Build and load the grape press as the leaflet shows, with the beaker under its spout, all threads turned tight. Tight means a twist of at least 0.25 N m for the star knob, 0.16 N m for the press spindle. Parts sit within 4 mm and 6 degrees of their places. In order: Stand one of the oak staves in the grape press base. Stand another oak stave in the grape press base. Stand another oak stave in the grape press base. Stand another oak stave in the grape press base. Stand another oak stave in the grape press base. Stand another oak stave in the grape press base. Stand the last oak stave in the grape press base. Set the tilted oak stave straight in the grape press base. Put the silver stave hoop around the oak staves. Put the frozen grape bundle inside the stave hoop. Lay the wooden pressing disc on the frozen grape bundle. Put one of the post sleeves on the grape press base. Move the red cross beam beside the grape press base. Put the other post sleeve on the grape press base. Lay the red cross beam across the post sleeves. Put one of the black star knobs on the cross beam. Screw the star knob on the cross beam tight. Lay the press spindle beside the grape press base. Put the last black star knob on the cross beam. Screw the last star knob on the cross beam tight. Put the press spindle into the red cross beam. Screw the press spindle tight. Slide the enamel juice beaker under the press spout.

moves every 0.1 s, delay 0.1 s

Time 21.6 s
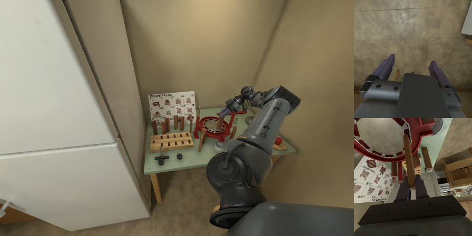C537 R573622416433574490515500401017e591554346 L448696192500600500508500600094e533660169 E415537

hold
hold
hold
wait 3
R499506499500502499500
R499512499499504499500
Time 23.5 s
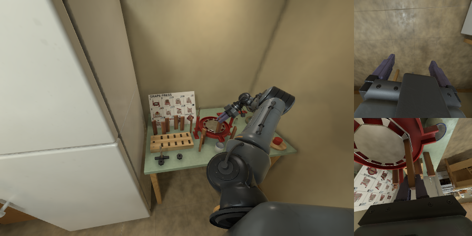C537 R573631415434574492511499401017e589555347 L448696192500600500508500600094e533660169 E415537

hold
R500500500
hold
R499490500
R499473500
R492471499501500498500e491477498
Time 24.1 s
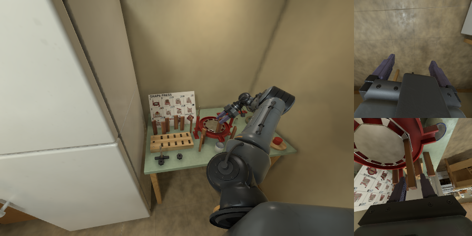C537 R572628415434575492511499401038e589552346 L448696192500600500508500600094e533660169 E415537

R478483496501500494500
R467495493501499493500
R463500493501499492500e452456507
R462503492501500491500e452458501
R460503493501500490500e448464500
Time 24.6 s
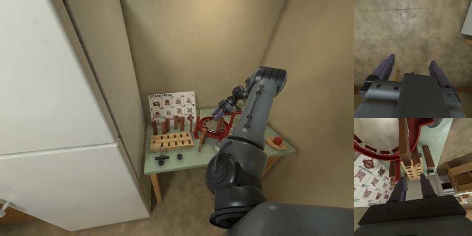C537 R560622413442581493512500401038e573534350 L448696192500600500508500600094e533660169 E415537

R456504495502499488500e441471501
R454504501502499487500e438478501
R454505509502499486500
R457505517502499486500
R461505526502500486500
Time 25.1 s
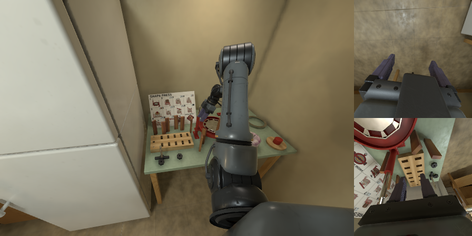C537 R534624414465594496514501401038e536520351 L448696192500600500508500600094e533660169 E415537

R466504534502500486500
R470504539502499487500
R474504542502499488500
R476506543502499488500
R479512539502500489500
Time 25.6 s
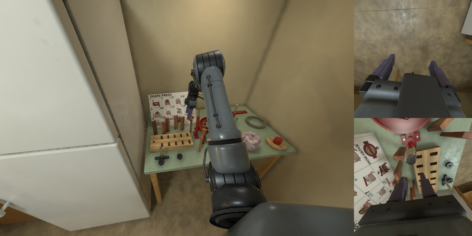C537 R518627431487599498515500401038e524528356 L448696192500600500508500600094e533660169 E415537

R483523530501500492500
R490528519501500495500
R497525509
R500516503
R500507500
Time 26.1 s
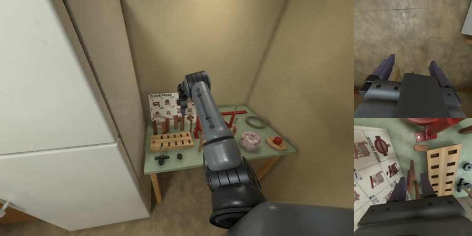C537 R510638445500600499515499401038e518545365 L448696192500600500508500600094e533660169 E415537

hold
hold
hold
hold
R500513500
R500526500
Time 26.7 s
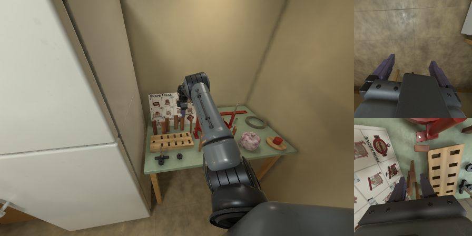C537 R510639445500600500515500401038e518546365 L448696192500600500508500600094e533660169 E415537

R501531500500501499500
R500529500
R499523501
R500515501
R500507500
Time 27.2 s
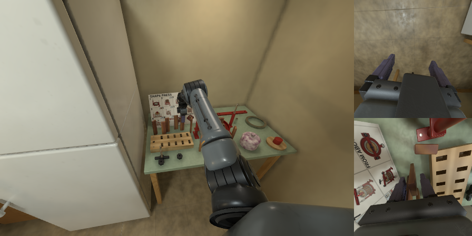C537 R510654445501600500514500401038e518555368 L448696192500600500508500600094e533660169 E415537

hold
R500500500500501500500
R500500500500501500462
hold
R500500500
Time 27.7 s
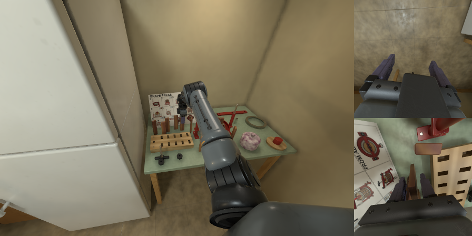C537 R510656445501600500513500401038e518556368 L448696192500600500508500600094e533660169 E415537

hold
hold
hold
R500497500
R500481500
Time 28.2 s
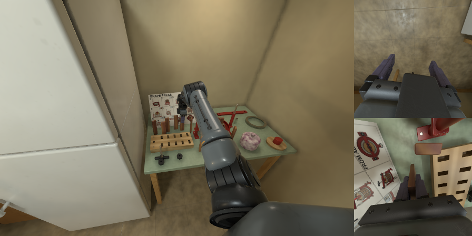C537 R510656445501600500513500401017e518556368 L448696192500600500508500600094e533660169 E415537

R501463501500499500500
R506453504500497500500
R515452506500494500500
R526458509500490500500e515490499
R535466513499486500500
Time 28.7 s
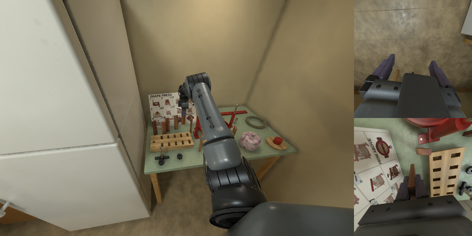C537 R513637446500600501518501402017e520545365 L448696192500600500508500600094e533660169 E415537

R543478516499483500500
R546488518500482500500
R546495516500482500500
R545498513500481500500
R544499508500481500500
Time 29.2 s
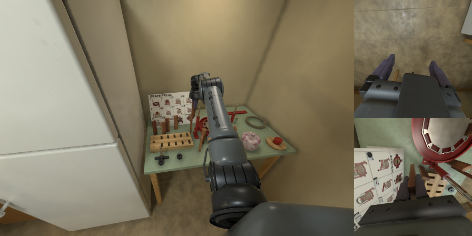C537 R535625455500600500547500412017e536553369 L448696192500600500508500600094e533660170 E415537

R543499503500481500500
R542498498501482499500
R542498493501482499500
R542497487500482500500
R540498481499482500500
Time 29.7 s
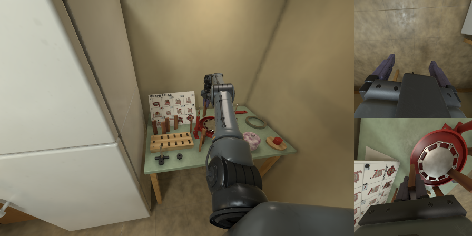C537 R559625455500600501575500434017e549557368 L448696192500600500508500600094e533660170 E415537

R540497475500481500500
R539497471500481500500
R538497469500482500500
R537498469499483500500
R533500471499484500500
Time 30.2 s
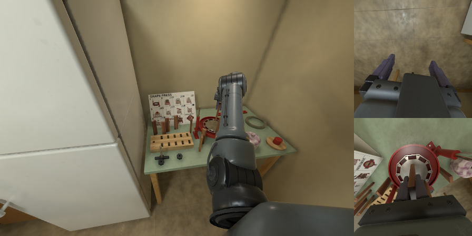C537 R581624442500600501593500464017e554545363 L448696192500600500508500600094e533660169 E415537

R528503476500486500500e503486492
R517509486500492500500e502491495
R505513496
R500510500
hold
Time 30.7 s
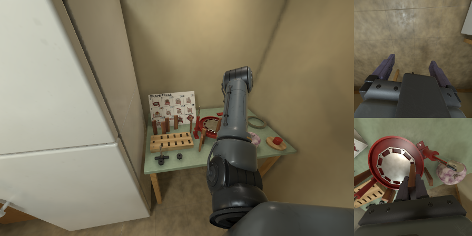C537 R593627431500600500599500483017e556540360 L448696192500600500508500600094e533660169 E415537

hold
hold
hold
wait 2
R499507501
R498513501e501502501
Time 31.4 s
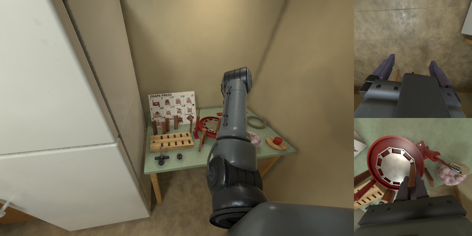C537 R593628431500600500599500483017e556540361 L448696192500600500508500600094e533660169 E415537

R499515500
R500513500
R500514500
R500514500
R500509500
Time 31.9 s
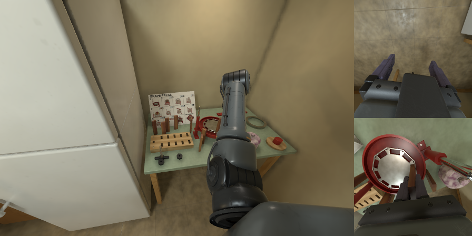C537 R593636432501600500599499483017e556544362 L448696192500600500508500600094e533660169 E415537

hold
hold
R500502500501500500521
hold
hold
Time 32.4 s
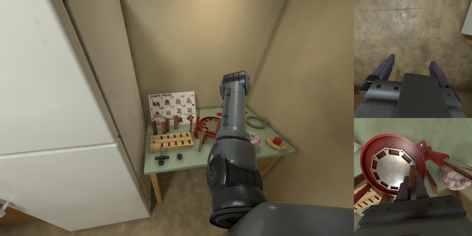C537 R593637432500600500599500483017e556544362 L448696192500600500508500600094e533660169 E415537

hold
R499502500500500500500
hold
hold
hold
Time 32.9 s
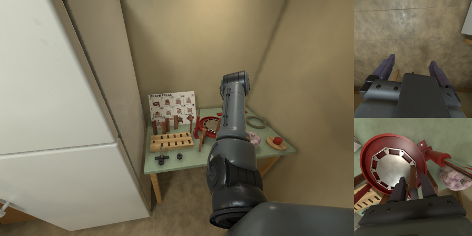C537 R593638432500600500599500483038e556544362 L448696192500600500508500600094e533660169 E415537

R501491500
R501475500
R502463498
R505458494501501500500
R511469484503501500500
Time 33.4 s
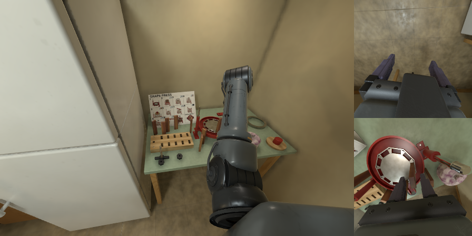C537 R593626431500600501599500483038e556539360 L448696192500600500508500600094e533660169 E415537

R519491473505501500500
R523512468505502499500
R522523468505503499500
R518529475504502500500e496504503
R512533483503501500500
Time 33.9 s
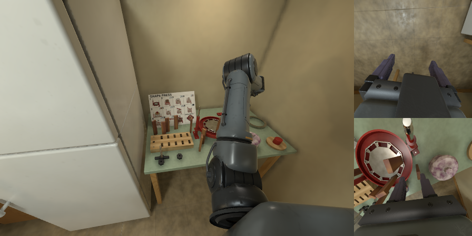C537 R604627416502599510598500479038e553529355 L448696192500600500508500600094e533660169 E415537

R507531491
R503523496
R501514499501500499500
hold
R499501500500500500500
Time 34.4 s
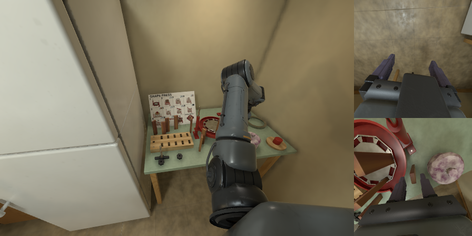C537 R606640413502599513598500479038e554534358 L448696192500600500508500600094e533660169 E415537

hold
hold
hold
R500512500
R500525500
R499530500
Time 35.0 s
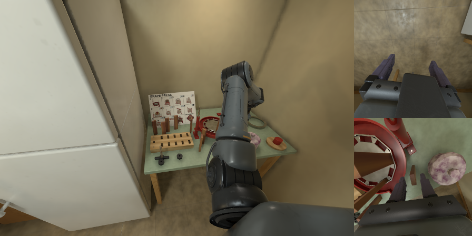C537 R606643413502599512598501479038e554536359 L448696192500600500508500600094e533660169 E415537

R500527500
R500521500
R500514501500500499500
R500507501
R500502500
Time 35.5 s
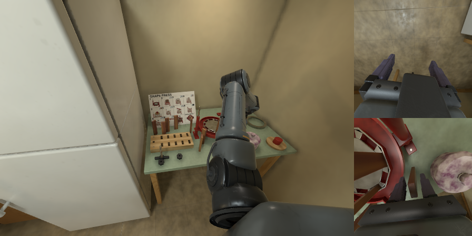C537 R606655413503599512598500479038e555543362 L448696192500600500508500600094e533660169 E415537

hold
R500500500500500500462
hold
hold
hold
hold
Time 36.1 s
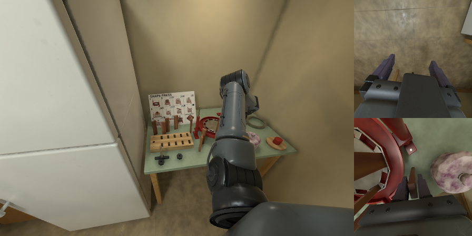C537 R606655413503599512598500479018e555544362 L448696192500600500508500600094e533660169 E415537

hold
R500497500
R500483500
R500466500
R499455501500501500500
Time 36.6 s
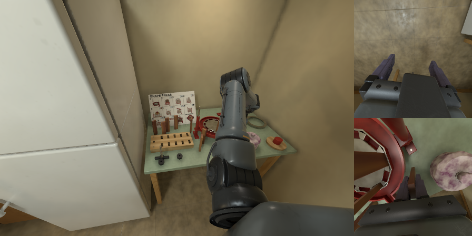C537 R606650413503599512598500479017e555542362 L448696192500600500508500600094e533660169 E415537

R497452502499503500500e491474488
R493452503499506500500e490476488
R489455505500510501500e490476487
R485466507500514501500
R483479509499516500500
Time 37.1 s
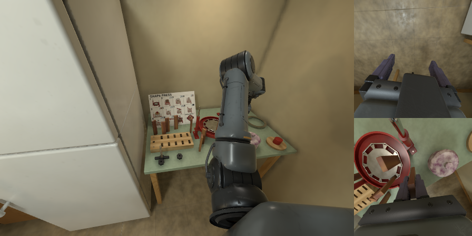C537 R601624415504599511593500465017e548525354 L448696192500600500508500600094e533660169 E415537

R482491509499517500500
R482498509500517500500
R482502509500517500500
R483502509500516500500
R484505508501514499500
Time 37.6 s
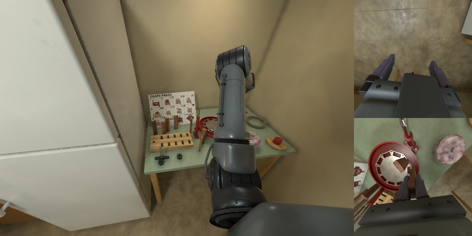C537 R593622420507599509579500439017e545523353 L448696192500600500508500600094e533660169 E415537

R487508506501512499500
R493512503500507500500
R498513501
R500509500
hold
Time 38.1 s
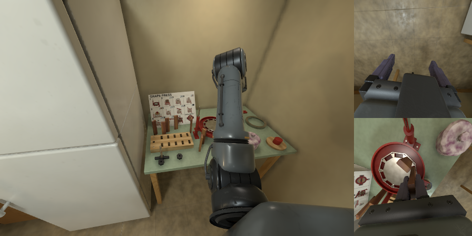C537 R588627422509599508570500428017e542525354 L448696192500600500508500600094e533660169 E415537

hold
hold
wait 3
R500506500
R501513500500500501500
R501515500
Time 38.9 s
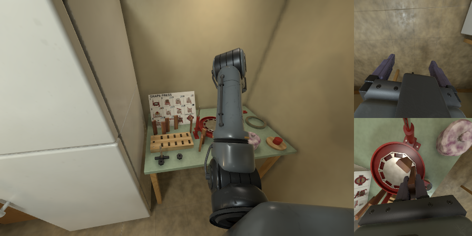C537 R588628422509599509570500429017e543525355 L448696192500600500508500600094e533660169 E415537

R501513500
R500513500
R500513500
R500508500
hold
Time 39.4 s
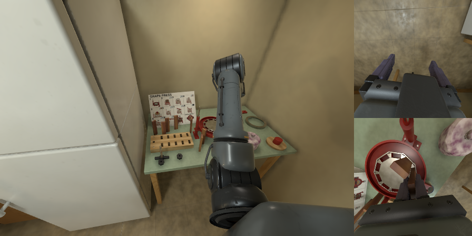C537 R588636422508599508570501429017e544529357 L448696192500600500508500600094e533660169 E415537

hold
R500502500501500500521
hold
R500502500
hold
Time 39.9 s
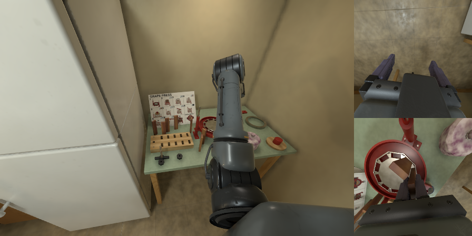C537 R588636422508599509570501429017e544529357 L448696192500600500508500600094e533660169 E415537

hold
hold
hold
hold
R500490500
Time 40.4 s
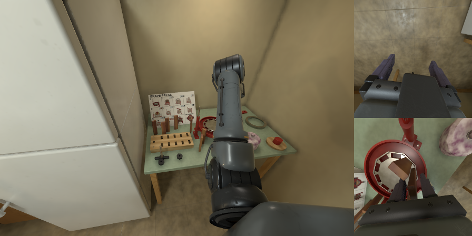C537 R588637422508599509570501429038e544530357 L448696192500600500508500600094e533660169 E415537

R500473500
R496460497499499500500
R489457492497496500500e488479485
R478470485495492501500e482482487
R467491477493488502500e478488491
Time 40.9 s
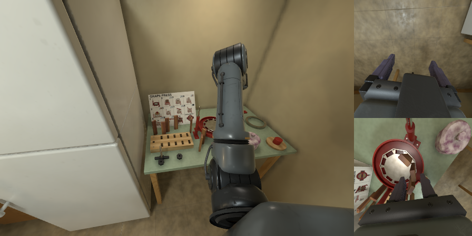C537 R585620419508599507573499432038e541521352 L448696192500600500508500600094e533660169 E415537

R460507472491486503500e476493495
R458515471490485504500e476497497
R458516472491485504500
R458517471491485504500
R458516471491485505500
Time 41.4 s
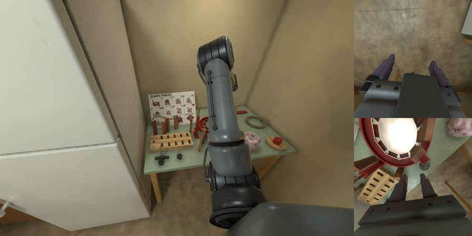C537 R563625404502600492589495454038e528517348 L448696192500600500508500600094e533660169 E415537

R458516472492485506500
R461517474493486506500
R466519476493488505500
R476519483495492504500
R488519492498496502500e494510507
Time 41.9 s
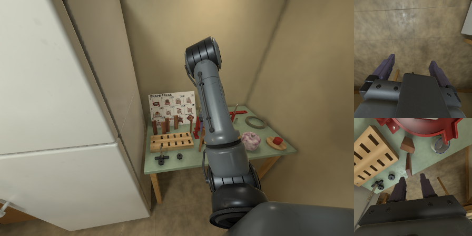C537 R542635390496597478598499479038e518518347 L448696192500600500508500600094e533660169 E415537

R496514498e496509507
R499506499
hold
R500500500
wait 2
R500512500499499500500
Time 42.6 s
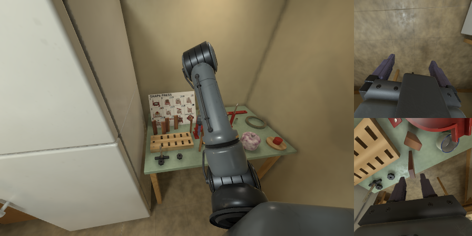C537 R541639389496597477598500481038e516521349 L448696192500600500508500600094e533660169 E415537

R500524501
R500528500
R500526500500499500500
R500520500
R500513501
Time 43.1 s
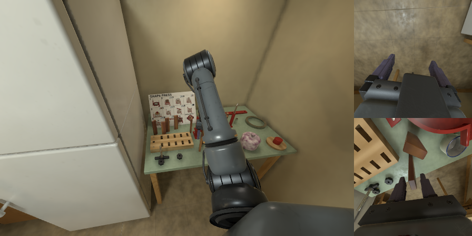C537 R540650389496597476598500482038e518527355 L448696192500600500508500600094e533660169 E415537

R500507501
R500502500
hold
R500499500500499501462
hold
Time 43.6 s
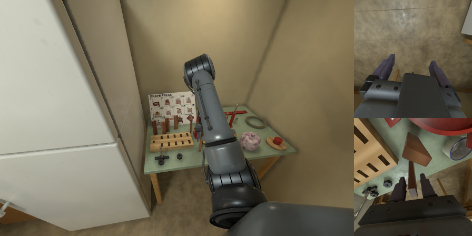C537 R540654389496597476598500483038e518530357 L448696192500600500508500600094e533660169 E415537

R500500500500500500500
hold
hold
hold
R500497500
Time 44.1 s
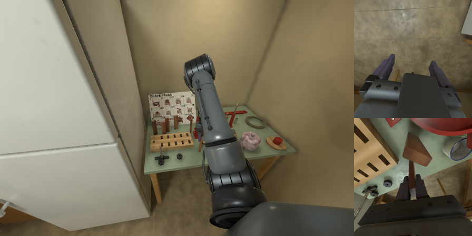C537 R540654389496597476599500483017e518530357 L448696192500600500508500600094e533660169 E415537

R500481501
R500463501
R500452503500499500500e494474479
R500448505500498500500e496476478
R499447511500496500500
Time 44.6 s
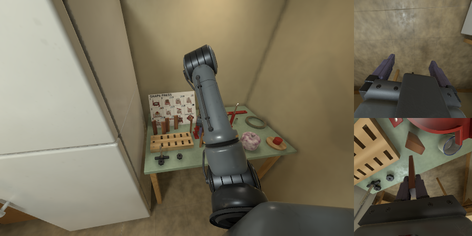C537 R540640389496597476599500484017e517522350 L448696192500600500508500600094e533660169 E415537

R499451517500493500500
R498460529500489500500
R499470538500485500500
R503480541500483500500
R511486540500482500500
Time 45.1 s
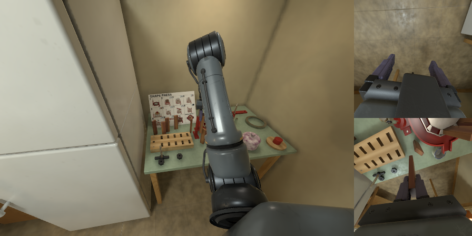C537 R540616402500597476600500501017e520515345 L448696192500600500508500600094e533660170 E415537

R521488536500481500500
R529490532501481500500
R534501527500482500500
R534513522499484500500
R524527514500490500500
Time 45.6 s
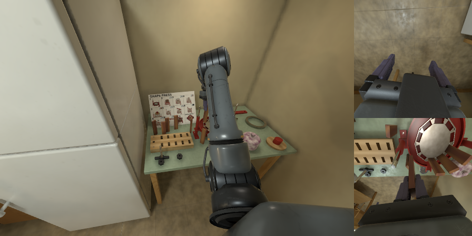C537 R552611421508597477594500535017e530526355 L448696192500600500508500600094e533660170 E415537

R512536507501495500500
R504532502
R501522500
R500510501
R500503500
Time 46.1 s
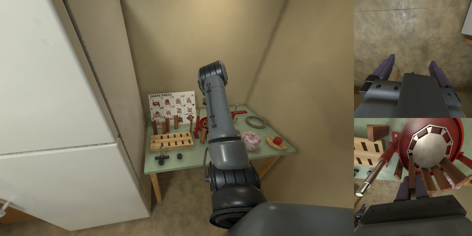C537 R559626425510597478590500545017e532536362 L448696192500600500508500600094e533660170 E415537

R500500500500500500500
hold
hold
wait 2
R499505500
R499511500499501499500
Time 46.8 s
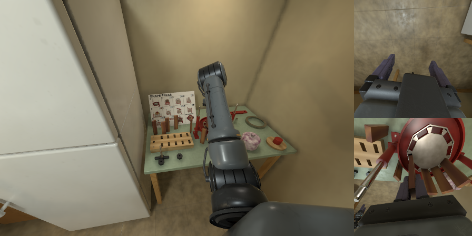C537 R559627425510597478590500545017e532536362 L448696192500600500508500600094e533660169 E415537

R499514500
R500514500
R500513500
R500513499
hold
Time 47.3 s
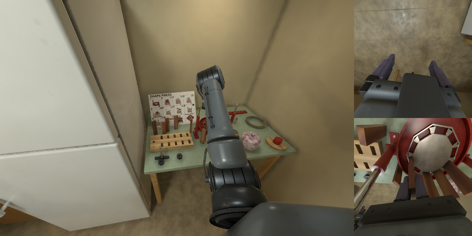C537 R558635425511597477590500544017e531541364 L448696192500600500508500600094e533660169 E415537

R500502500
hold
hold
R500501500500500500521
hold
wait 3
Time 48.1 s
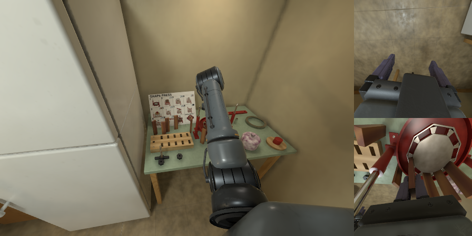C537 R558635425511597477590500544017e531541364 L448696192500600500508500600094e533660169 E415537

hold
hold
hold
R500491500
R500475500
R496468507501503500500
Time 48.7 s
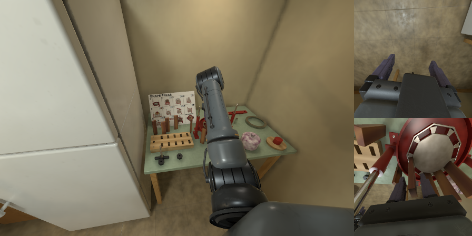C537 R558634425511597477590500544038e531541364 L448696192500600500508500600094e533660170 E415537

R490472518502507500500
R484484527503511500500
R479498532504514501500
R474506529505515501500
R468507521505516501500
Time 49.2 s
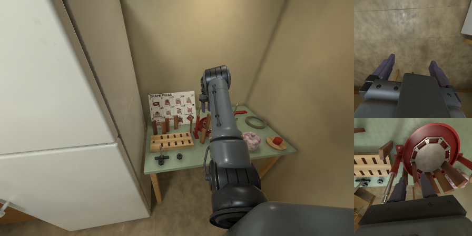C537 R550623437506598481596499526038e538543365 L448696192500600500508500600094e533660170 E415537

R463508510505516501500
R459511499504516501500
R463518494503514501500
R474527495503510501500
R485528496502505501500
